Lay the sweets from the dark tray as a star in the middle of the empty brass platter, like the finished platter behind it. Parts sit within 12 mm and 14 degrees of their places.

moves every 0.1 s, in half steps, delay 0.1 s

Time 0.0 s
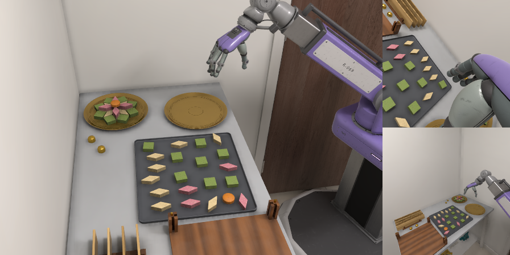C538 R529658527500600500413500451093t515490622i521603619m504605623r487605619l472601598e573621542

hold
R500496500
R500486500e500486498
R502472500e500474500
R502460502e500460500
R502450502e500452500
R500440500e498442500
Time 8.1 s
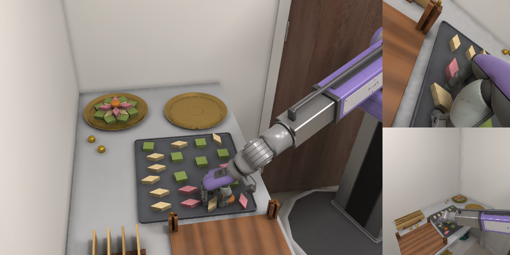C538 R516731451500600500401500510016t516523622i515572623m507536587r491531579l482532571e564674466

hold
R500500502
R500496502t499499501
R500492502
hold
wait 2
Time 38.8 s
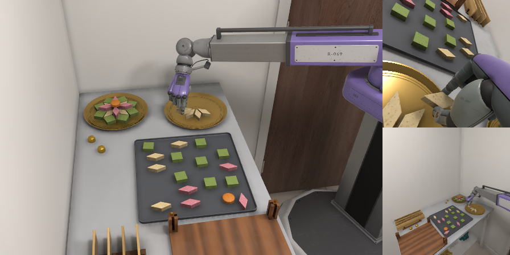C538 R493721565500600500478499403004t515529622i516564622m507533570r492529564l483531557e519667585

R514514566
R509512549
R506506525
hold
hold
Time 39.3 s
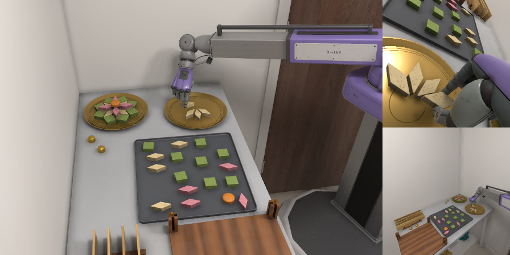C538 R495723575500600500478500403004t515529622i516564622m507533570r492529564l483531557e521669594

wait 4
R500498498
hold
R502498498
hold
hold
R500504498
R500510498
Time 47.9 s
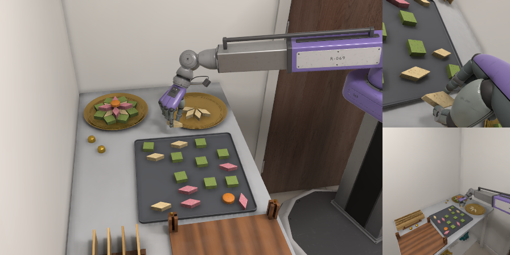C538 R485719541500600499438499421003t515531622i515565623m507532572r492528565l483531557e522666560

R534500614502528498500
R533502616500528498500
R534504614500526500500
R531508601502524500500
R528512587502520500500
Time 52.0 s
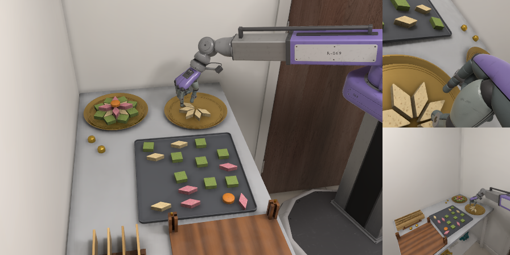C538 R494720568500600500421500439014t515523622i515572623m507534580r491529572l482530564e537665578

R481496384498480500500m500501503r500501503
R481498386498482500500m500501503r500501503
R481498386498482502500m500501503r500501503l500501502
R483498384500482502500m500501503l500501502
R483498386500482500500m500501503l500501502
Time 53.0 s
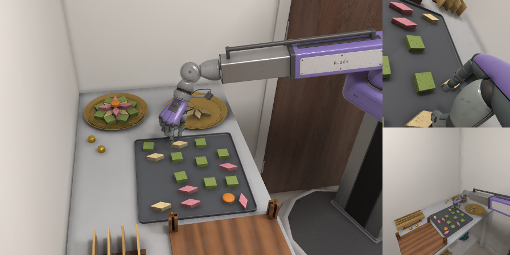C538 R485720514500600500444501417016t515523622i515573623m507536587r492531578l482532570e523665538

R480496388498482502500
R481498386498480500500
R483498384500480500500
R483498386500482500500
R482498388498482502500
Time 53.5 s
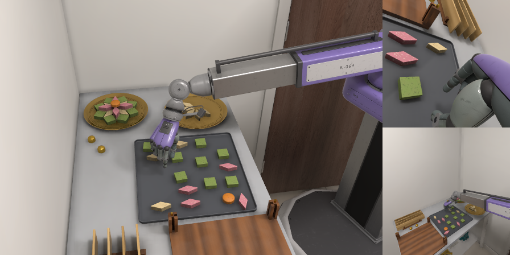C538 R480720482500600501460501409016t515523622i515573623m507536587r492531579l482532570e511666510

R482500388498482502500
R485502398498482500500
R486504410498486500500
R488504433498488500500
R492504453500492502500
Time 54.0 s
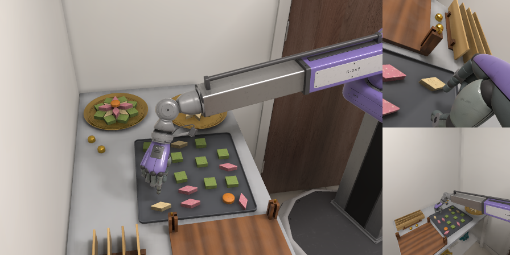C538 R476721459500600500472500404016t515523622i515573623m507536587r492531579l482532570e504667493

R498500476
hold
R502498500498500500500
hold
hold
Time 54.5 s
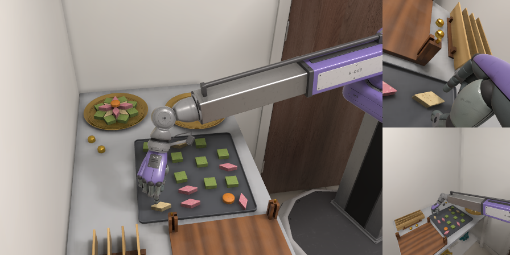C538 R475721452500600500476500403016t515523622i515573623m507536587r492531579l482532570e502668487

R505512490
R508526481
R508534481
R505532492
R502524500
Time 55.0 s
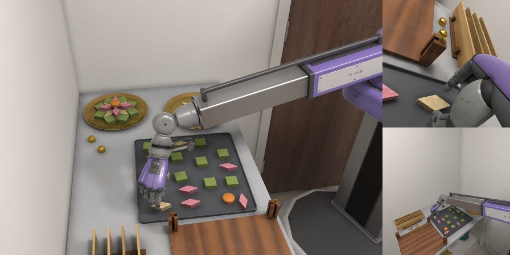C538 R476727449500600500476500403016t515523622i515573623m507536587r492531579l482532570e503673484

R502518502
hold
hold
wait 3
R500498502
R502498504
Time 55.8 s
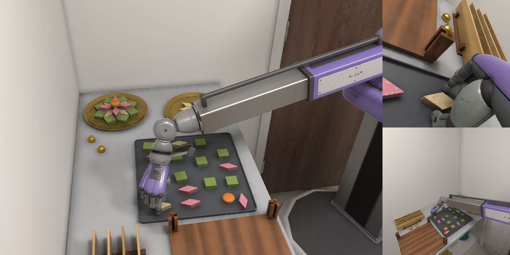C538 R476730449500600500476500403016t515523622i515573623m507536587r492531579l482532570e503675484

hold
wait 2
Rt500502500i499501500
Rt500505500i499497500
Rt500508500i500494500
Rt500504500i501490499
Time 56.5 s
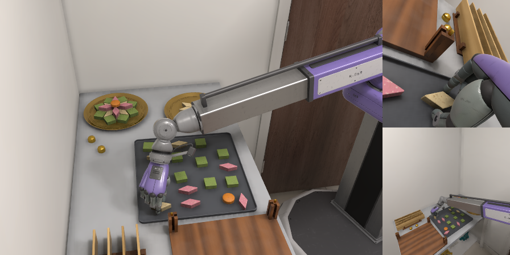C538 R476730449500600500476500403011t515527622i515570623m507536587r492531579l482532570e503675485

Rt500504500i501495500
R500496502t500500499i500501500
R500490502t501506498i500497500m500500499r500499498l501500499
R502482502500502500500t501509497i501492498m500498496r500499496l501499496
R503466508i501491499l502499496
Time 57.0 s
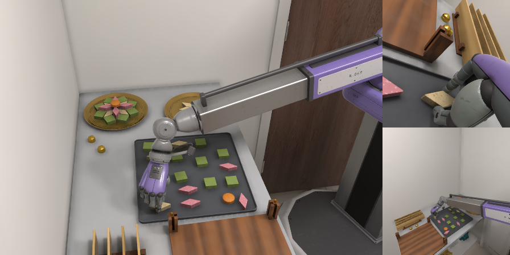C538 R476729449500600500475500403005t515530621i515567623m507536585r492531577l482532569e503674485

R504454518500506500500t500508498i501491498m500498496r500499496l502499496
R510454547500516500500m500498496r500499496l502500496
R517464578500526500500m500498496r500499496l501499496
R521478602500532500500i501492499m500499496r500499496l501499496
R522488611500534500500t501509498m500499496r500499496l500499496
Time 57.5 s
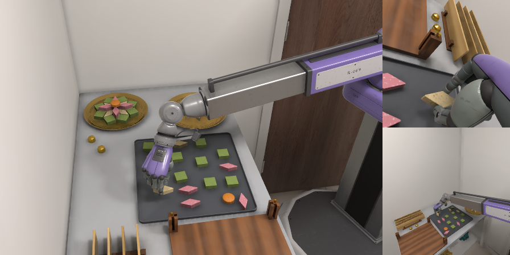C538 R479720463500600500461500408003t515531621i515566623m507533579r492529572l484530562e510666496

R523494615500536500500m500499496r500499496
R523496615500536500500t501508498m500499496r500499496l500500498
R525498615502536500500m500499496r500499496l500501498
R525498615502536500500
R523498615502538500500t501509497i501493499m500500497r500500497l500501499
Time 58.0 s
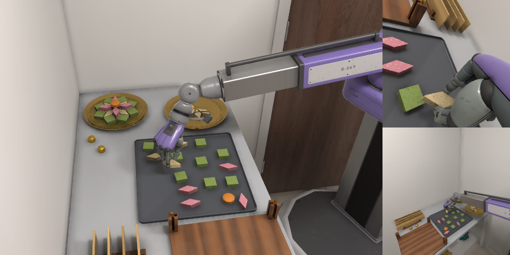C538 R484719488500600500437500423003t515530622i515565623m507531574r492528567l483530558e522665514

R523498617500538500500
R523498615500536500500
R523498615502536500500m500501498r500501497
R523498615502536500500
R524498613502536500500
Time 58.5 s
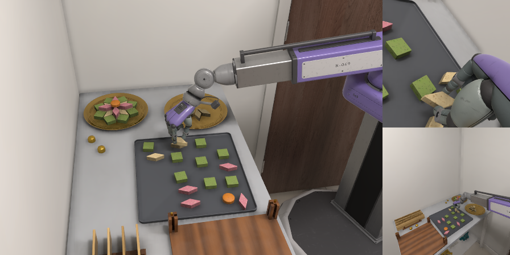C538 R490719519500600499414499449003t515530622i515565623m507532570r492529564l483531557e537665537

R523498615502538500500
R523498615502538500500
R523500617502536500500
R523500617500536498500
R523500615500538498500
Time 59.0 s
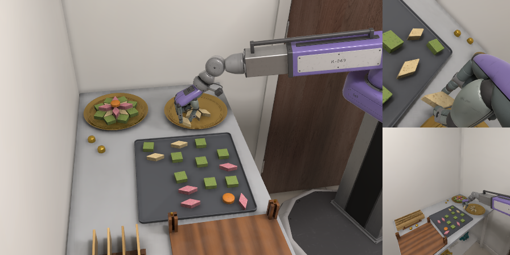C538 R495720548500600499402500478003t515530622i515565623m507533570r492529564l483531557e546665555

R523500615502538500500
R523502615502538500500
R522504612502536500500
R519508602502532498500
R518514590502528498500
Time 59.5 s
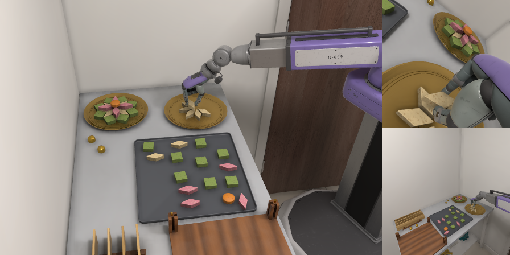C538 R501721576500600499400500509003t515530622i515565623m507533570r492529564l483531557e553666570

R514514568502522500500
R510510547502516500500
R506506527
hold
R500500500
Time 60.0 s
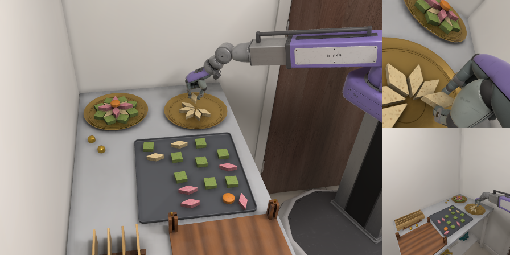C538 R503723587500600500402500521003t515530622i515565623m507533570r492529564l483531557e554668577

hold
Rt502509497
hold
hold
R500500498
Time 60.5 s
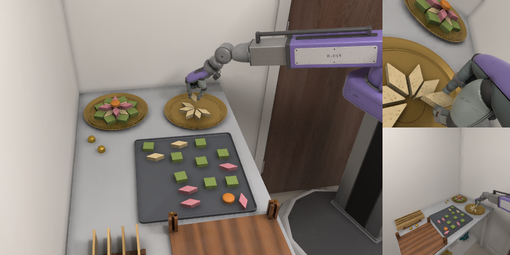C538 R503723587500600500402500521003t516530621i515565623m507533570r492529564l483531557e554668576

R500500498500502500500
hold
hold
hold
R502504500500498500500
R502510500500496500500
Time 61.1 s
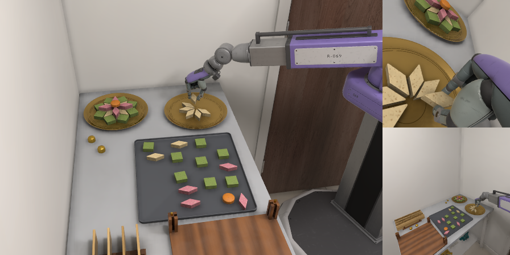C538 R503723586500600500402500522003t516530621i515565623m507533570r492529564l483531557e554668576

R502520500
R502526498
R502524498
R500518500
hold
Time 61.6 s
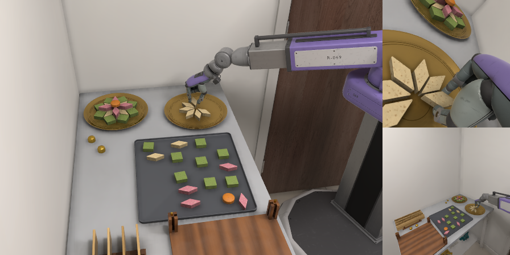C538 R503728586500600500402500520003t516530621i515565623m507533570r492529564l483531557e554672576

hold
R502498498
hold
hold
Rt500505499i500497500r500500499
Rt499500500i499500500r500500499
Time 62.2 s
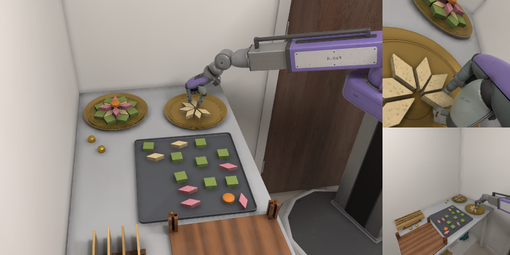C538 R503730586500600500402500520003t516530621i515565623m507533570r492529564l483531557e554673576

Rt500499500i500501500r499500500
Rr499500500
Rt501499500i500501500r500500499
R500496500i500501500r500500499
R500486500t500495500i500505500m500500501r500500501
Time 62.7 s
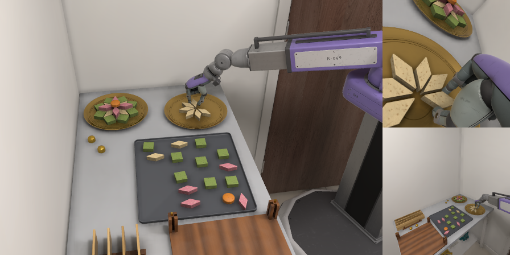C538 R503730586500600500402500520006t516528622i515567623m507533570r492529565l483531557e554673576

R500474498t500494500i500506500m500502505r500500505l499501504
R496462484500504500500m500502510r499501509l500500506
R487456463500510500500t500498500i500502500m500500510l500500510
R476462435500518500500m499502509r499502508l500501507
R468476413500526500500m499502505r500501503l500501504
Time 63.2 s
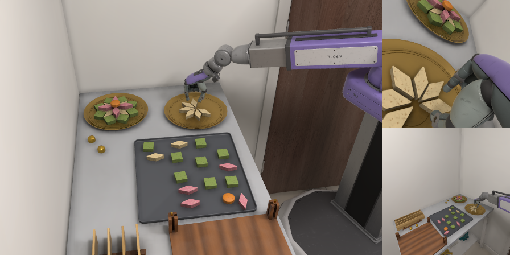C538 R501722582500600500403500525015t516523622i515573623m507534580r491530573l483531565e552666569

R461486396500530500500m500502504r500501503l500501502
R458494388500532500500t499500500m500501503l500501502
R458498388500532502500
R458498386500534502500m500501502l500500503
R458498386500534500500l500500501
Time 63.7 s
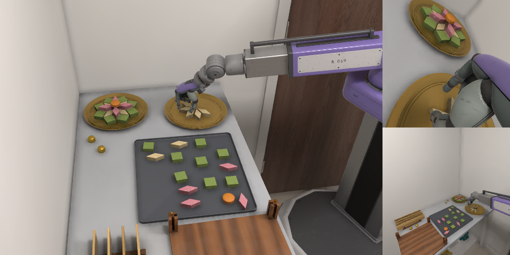C538 R492720556500600500413500549017t515523622i515573623m506536586r491531578l482533568e541665541

R456498385500532500500l500500501
R458498388500532500500l500500501
R458498386500532500500
R458500388500532500500
R458502390498532500500l500500501
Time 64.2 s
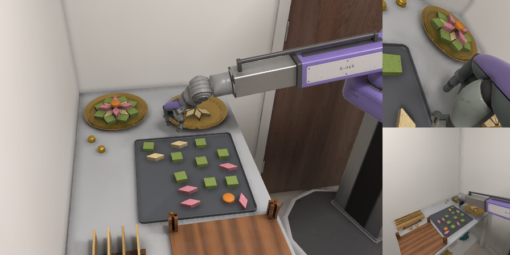C538 R481720527500600501430500571017t515523622i515573623m506537587r491531578l482532570e526666511

R461504398498530500500
R466504410500526500500
R476504433500520500500
R482504452500514500500
R492502475
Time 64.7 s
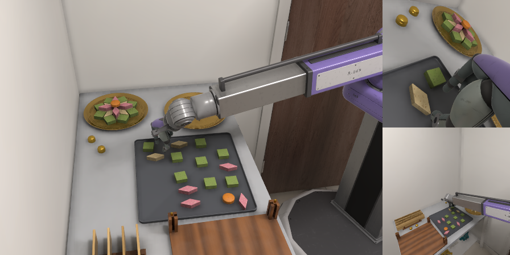C538 R473721505500600501448500585017t515523622i515573623m506537587r491531578l482532570e513667489

hold
R502498500498500500500
hold
hold
R489512509
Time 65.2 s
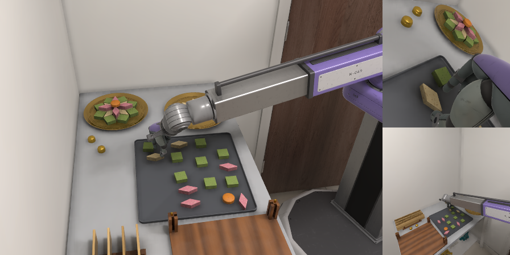C538 R472721502500600500449500586017t515523622i515573623m506537587r491531578l482532570e513667488

R479526514
R483534514
R493530507
R500524502500500502500
R502518500
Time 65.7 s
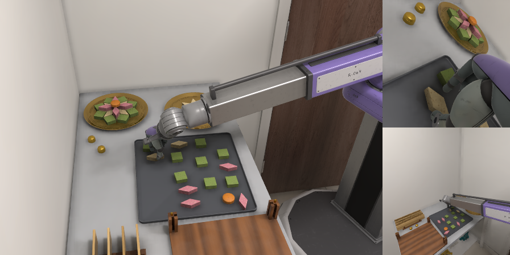C538 R468727505500600500449500586017t515523622i515573623m506537587r491531578l482532570e509673490

R502510500
hold
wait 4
R502496502
hold
hold
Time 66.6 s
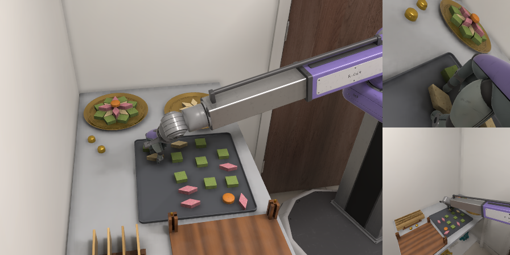C538 R468730505500600500449500586017t515523622i515573623m506537587r491531578l482532570e510675490

hold
Rt500503500i499499500
Rt500507500i499495500
Rt500510500i500492500
Rt500504500i501490499
Rt500504500i501495499
R502496502t500503499
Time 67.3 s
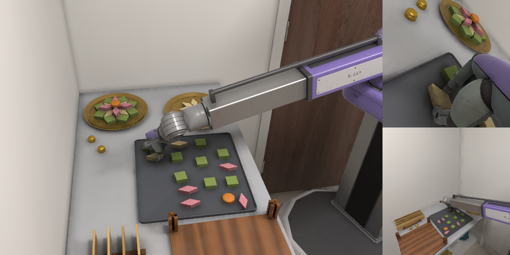C538 R468730505500600500449500586007t515528622i515566623m506537587r491531578l482532570e510675490

R502490502t501509497i501494499m500498496r500499497l501500498
R502482502t502510497i501492499r500499496l502499496
R506468505t501508497m500498496r500499496
R511458513m500498496r500499496l502499496
R525456538i501491499m500498496r500499496l501499496
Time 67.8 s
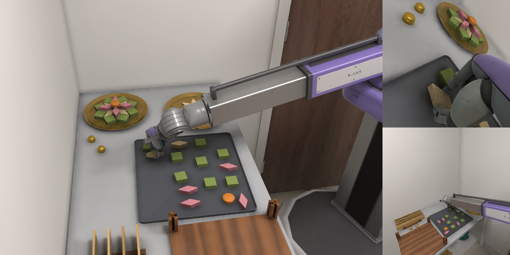C538 R469725506500600500449500586004t515530621i516565623m507534582r491530575l483531565e511670491

R538462562t501508498m500499496r500499496l501499496
R551476581m500499496r500499496l501499496
R556486590i501493499m500499496r500499496l501500497
R560494594500498500500t501510497m500499496r500499496l500500497
R560496594m500499496r500499496
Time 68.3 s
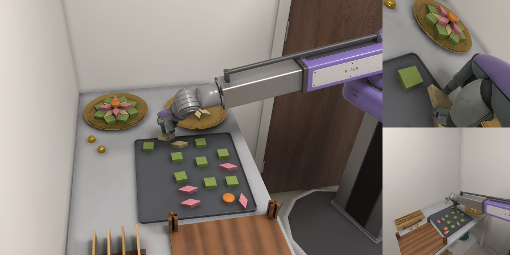C538 R481719524500600499449500586003t515530622i516564623m507532576r492528569l484530559e523665508

R560500594
R558498592t501509498m500500497r500500497l500501499
R558498592
R558498592m500500497r500500497
R558498594
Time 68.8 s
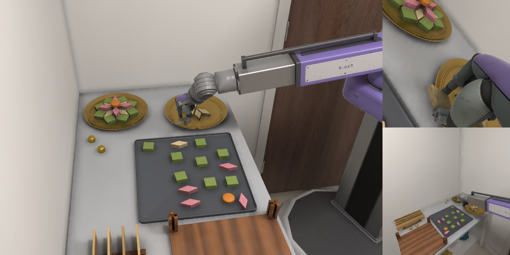C538 R494719545500600499448500586003t515530622i516564623m507532572r492528566l483531557e535665524

R560498594502498498500
R560502594
R558506590
R552510583500500500500
R545512573
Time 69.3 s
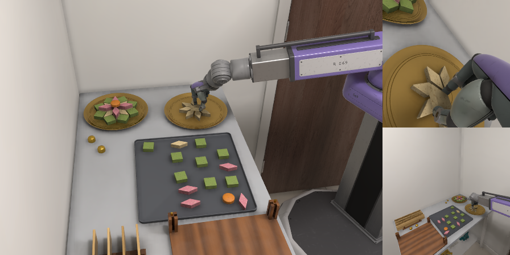C538 R509721570500600500447500585003t515530622i516564623m507532570r492528565l483531557e552666547

R535512555
R525510538
R514506519
hold
hold
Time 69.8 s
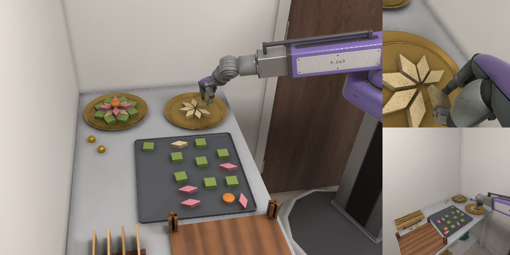C538 R515723579500600500447500585003t515530622i516564623m507532570r492528565l483531557e557667554

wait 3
R500500500
hold
Rt502510497r500501498
hold
hold
R500504500
R500512500500502500500
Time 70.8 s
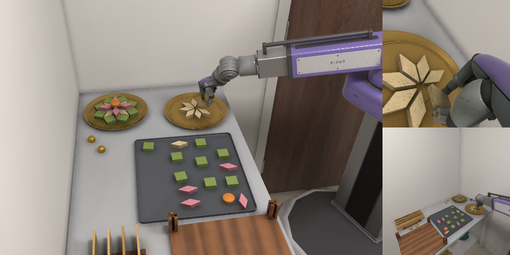C538 R514723579500600500447500585003t516530622i516564623m507532570r492528564l483531557e556668553

R500520500
R500526500
R500524500
R502520500
R502510500
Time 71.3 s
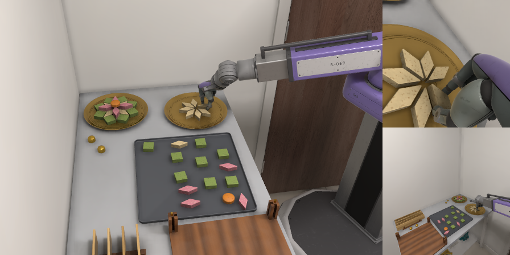C538 R514729579500600500448500585003t516530622i516564623m507532570r492528564l483531557e556672553

hold
hold
Rt500507498i500495499
R500498500500500502500t500502500i500498500r500500499
Rt500499500i500501500r500500501l500500501
Rr499500500l499500500
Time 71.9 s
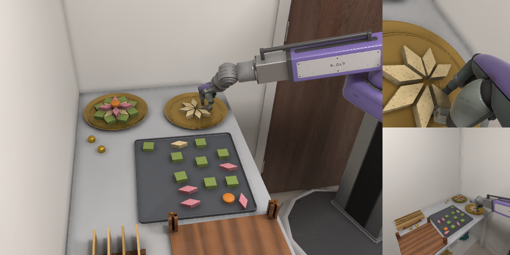C538 R514730579500600500448500585004t516529622i515565623m507532570r492528565l483531557e556673553

Rt500500499i500501500r500500499l500500499
R502498500t500500499i500501500r500500499l501500500
R502488500t501497500i500503500l501500500
R500474496t500493500i500507500m500500503r500500503l500499504
R494460483t500495500m500501507r500499505l500500505
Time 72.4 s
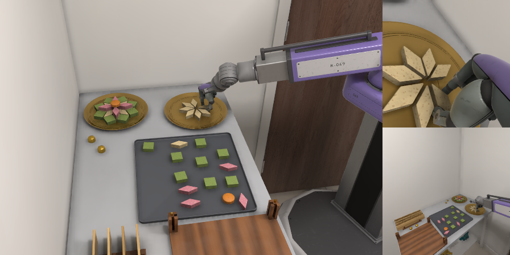C538 R514729579499600500448500585007t516527622i516567623m507532570r492528565l483531556e556672553

R487456467t499497500m500500509r499502508l500501509
R478464440i499501500m500503510r499501506l500501506
R470474417l500500506
R463486400m500502504r500501503l500500505
R460492396t500501500m500501503r500501503l500501505
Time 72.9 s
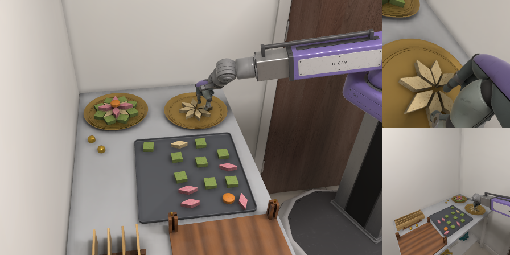C538 R509720565499600500448500585016t515522622i515573623m507535583r491529574l482531566e551665540

R458498390m499501503
R458500390m499501503r500501502
R460500390m500501502l500501502
R460502392m500501501
R463504404
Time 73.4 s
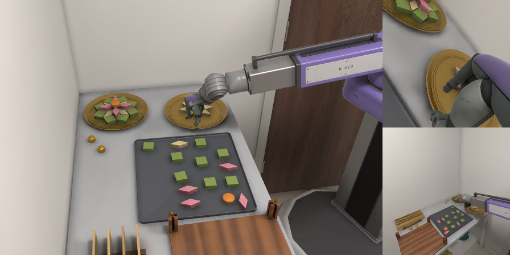C538 R499720538499600500448499586016t515523622i515573623m506536586r491531578l482532570e540665517

R468506417
R476504435
R484504454
R492502475500500500500
hold
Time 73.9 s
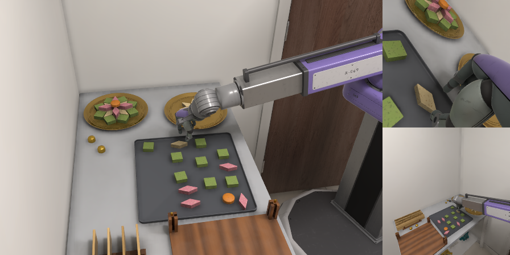C538 R493721521500600500448500585016t515523622i515573623m506536587r491531578l482532570e535667505

hold
hold
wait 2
R502498504
hold
hold
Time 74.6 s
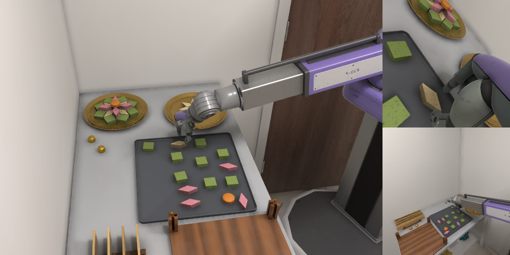C538 R492721520500600500448500586016t515523622i515573623m506536587r491531579l482532570e534667504

hold
R489512507
R479526512
R479534510500502500500
R491532505
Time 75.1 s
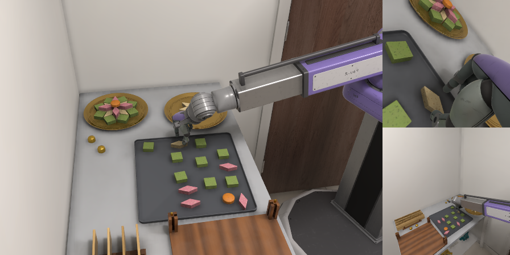C538 R489725522500600500448500586016t515523622i515573623m506536587r491531579l482532570e532669505

R500524500
R502518500
R502510500
hold
hold
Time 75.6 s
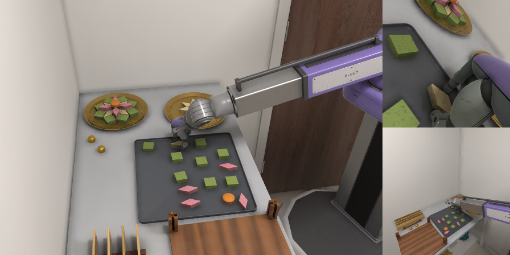C538 R489730522500600500449499586016t515523622i515573623m506536587r491531579l482532570e530675505

hold
Rt500503500i501492499
R502498500498500500500t500507500i501490499
Rt500510500i501492499
Rt500504500i500498500
Rt500501499i500501500r500500499
R500496502t500504498i501495499m500499497r500499497l501500498
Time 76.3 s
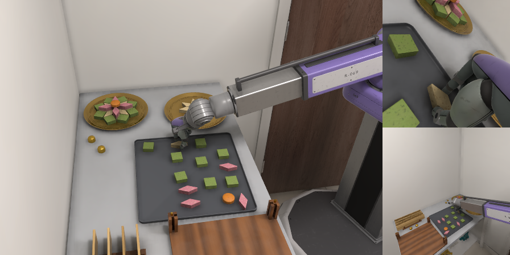C538 R489730522500600500449500586007t515529622i515566623m506536587r491531579l482532570e531674505

R500490502t500507497i501492498m500498496r500499496l501499496
R502482502m500498496r500499496l502499496
R503468506500498500500t501507498i501493499m500498496r500499496l502499496
R508456519500494500500i501494499m500498496r500499496l501500496
R518456546500484500500m500499496r500499496l501499496
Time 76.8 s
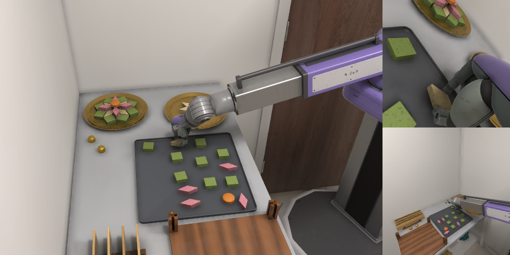C538 R489727522500600500449500586005t515529621i516565622m506534582r492530575l483531566e531672506

R527464575500474500500m501499496r500499496l501499496
R537478600500466500500m501499496r500499496l501500496
R540488606500464500500m500499496r500499496l500500497
R542494610500462500500m500499496r500499496l500500498
R542498612502462500500m500499496r500500496l500500498
